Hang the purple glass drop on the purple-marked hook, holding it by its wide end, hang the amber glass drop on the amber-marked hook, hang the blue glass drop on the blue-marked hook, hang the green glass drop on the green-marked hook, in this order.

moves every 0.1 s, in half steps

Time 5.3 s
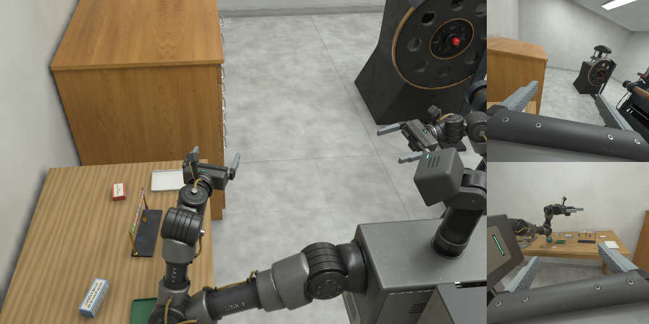C542 R608715502406507466466488593110e707750490 L481705482523507597597498477110e458751382

hold
R500498500
R500496500
R500492500e500492500 Le504500498
R500488500e499490498
R500484500e502484499 Le508500498
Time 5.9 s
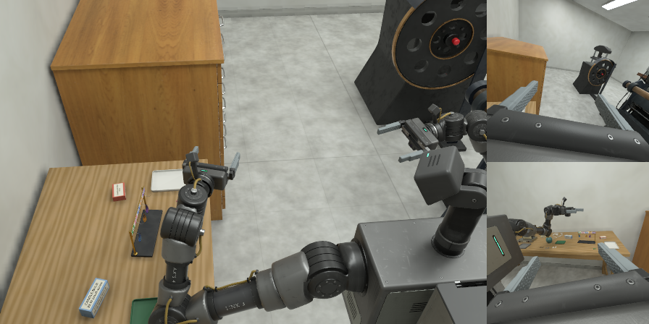C542 R608713502406507466466488593110e707748490 L481705482523507597597498477110e458751382

R502482499e502480499 L502502499e510502497
R502476499e502476499 Le512500496
R500472500e500472500 Le513500494
R500468500e500470500 Le514498493
R500466500e500466500 Le517498494
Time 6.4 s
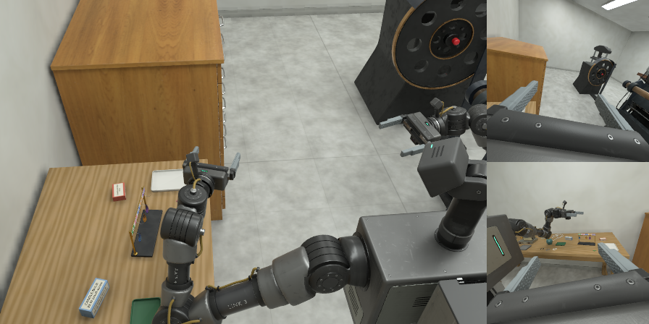C542 R608707502406507466466488593110e707742490 L482705482523507597597498477110e461751381

R500462500e500462500 Le519498493
R500462500e500460500 L500502500e523498493
R500456500e500456500 Le525496492
R500456500e500456500 Le527494491
R502454499e500454500 Le527494491
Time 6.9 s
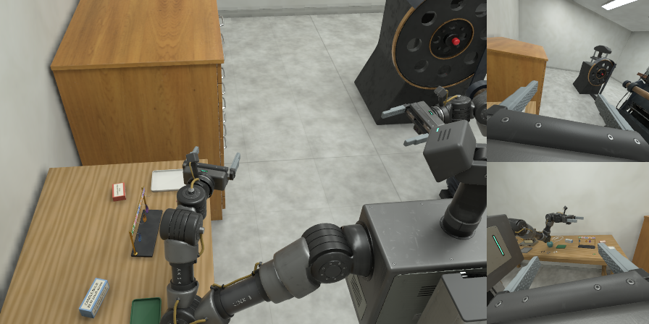C542 R608697502406507466466488593110e707732490 L482705482523507597597498477110e466750379

R502452499e500454500 Le529492490
R500450500e500452500 Le529492490
R500450500e499452503 Le529490490
R500448500e499452503 Le529490490
R500448500e499452503 Le529488490
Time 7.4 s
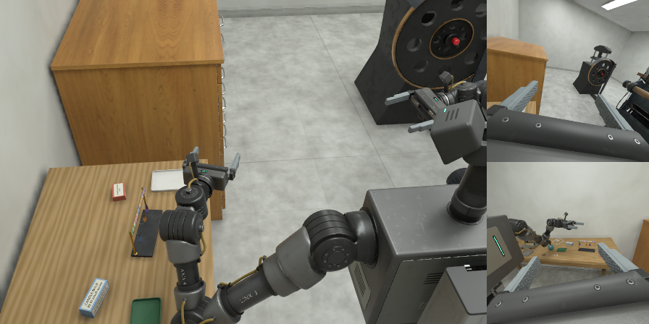C542 R608685502406507466466488593110e707720490 L481705482523507597597498477110e473748377

R500452500e500452500 Le530486492
R500452500e500452500 Le531484491
R502452499e500452500 Le531484491
R502452499e500452500 Le531482491
R500454500e500454500 Le531482491
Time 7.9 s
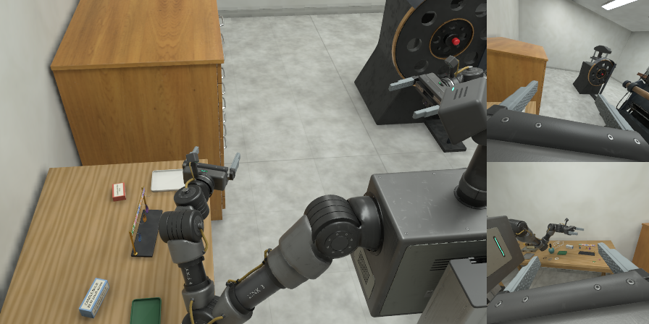C542 R608673502406507466466488593110e707708490 L481705482523507597597498477110e481744375

R500454500e500454500 Le530478492
R500458500e500456500 Le530478492
R500460500e501460497 Le530478492
R500464500e501462497 Le528476493
R500466500e501464497 Le526476494
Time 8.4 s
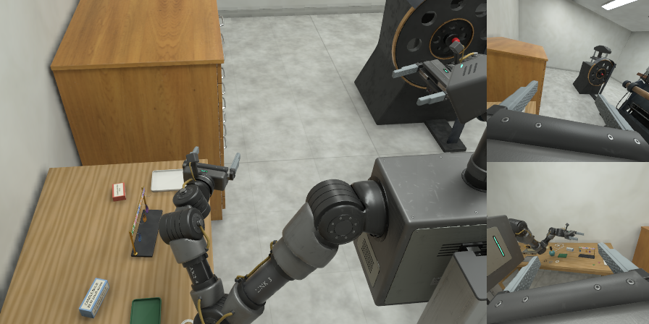C542 R608663502406507466466488593110e707698490 L482705482523507597597498477110e488739373

R500470500e501468497 L499498498e521480494
R500474500e502472499 Le516484496
R500478500e500478500 L500498500e513486498
R500480500e500480500 Le510488497
R500484500e500484500
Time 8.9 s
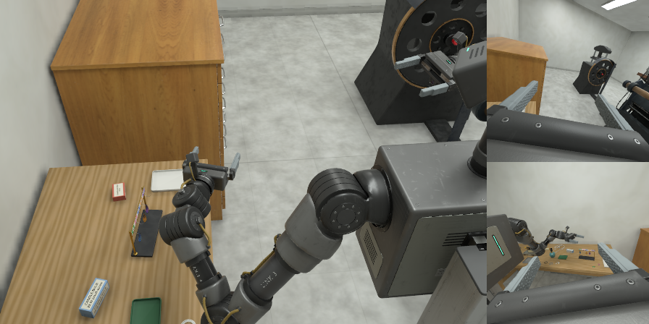C542 R608656502406507466466488593110e707691490 L481705482523507597597498477110e493735372

R502488499
R502492499
hold
hold
hold
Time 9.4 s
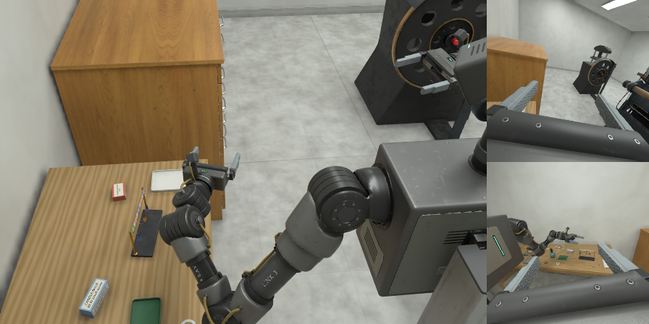C542 R608655502406507466466488593110e707690490 L481705482523507597597498477110e493734372

L492506502497492495495
L483514506493484490500
L473524509488474486500
L466528513487470482495
L463532512486466480500
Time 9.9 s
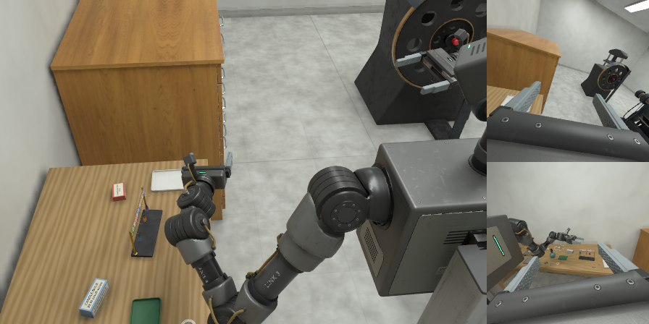C542 R608655502406507466466488593110e707690490 L477709484509512599599488492100e496736373

L463532512486466480495
L465534511483466479500
L465532511485466479495
L462534510486464480500e514510529
L464534509486464480495e513508531
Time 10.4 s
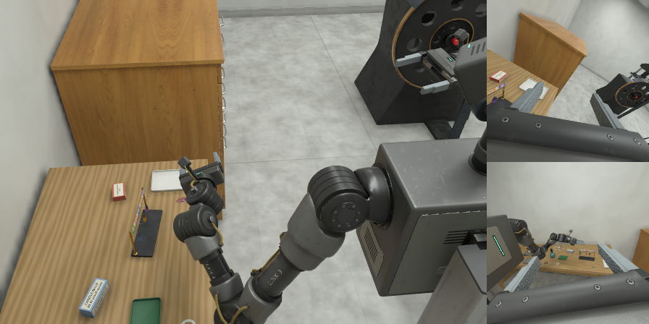C542 R608655502406507466466488593110e707690490 L468717487484525596593472523090e500739377

L464534509484466481500e504504534
L466534508483466479495
L466536508483466479500
L465534506486466480495
L465534506486466480500
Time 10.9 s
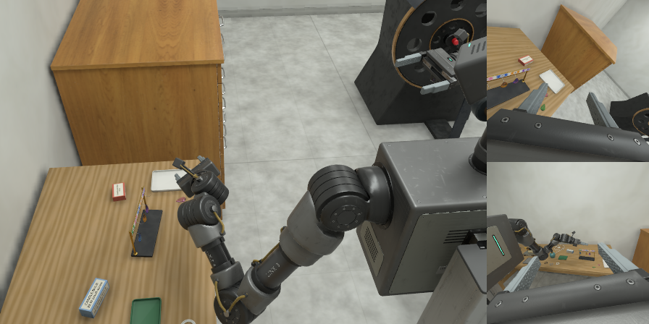C542 R608655502406507466466488593110e707690490 L458727489462543582574461555075e499740385

L466534508486466480495
L468534507484466481500
L467534505483466479495
L467534505483466479500e481486565
L467536505485466483495e494492568
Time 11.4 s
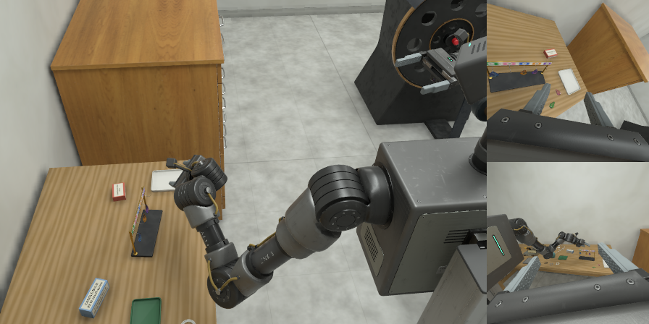C542 R608655502406507466466488593110e707689490 L450735490450560562548460578060e495737398

L470544506484464486500e492492547
L470548508482464491495
L470552508480464501500
L472556507480466510495
L475560504482468518500
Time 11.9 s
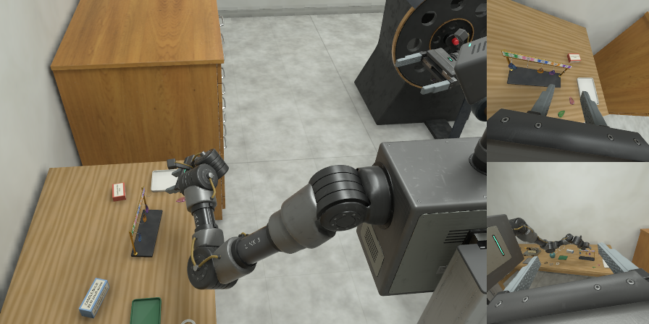C542 R608655502406507466466488593110e707690490 L443748493435568535521472594050e483728401

L481558503485474523495
L486554503487480527500
L487550502488484529495
L489548501487486531500
L491550500486486534495
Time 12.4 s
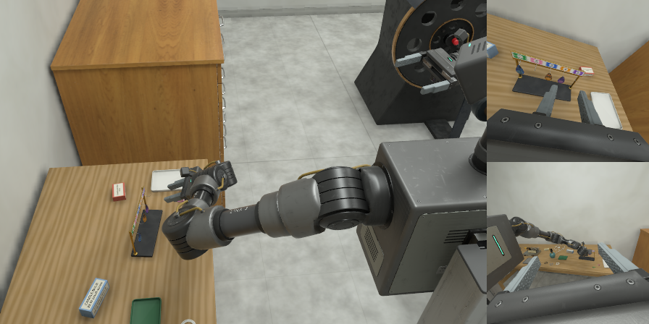C542 R608655502406507466466488593110e707690490 L439761493416552515509487599035e468708412

L490552503484488535500
L488554504484488535496
L481550503485488532500
L472548503488492524500
L468540503494496514500
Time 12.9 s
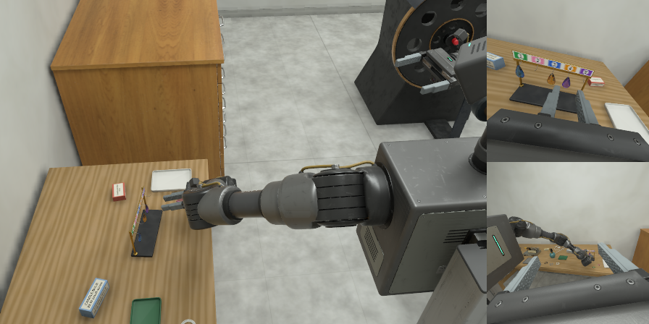C542 R608655502406507466466488593110e707689490 L433773494404529501501499600031e476708433

L470530499
L481518498498500501500
L492508497
L500504500499500498500
R500500500
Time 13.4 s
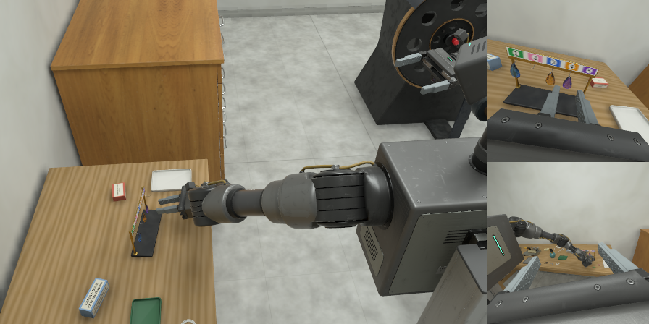C542 R608655502406507466466488593110e707690490 L429776494404527501501500600031e479709436

hold
hold
L490506498
L479510497
L468516498500502500500
L464516500
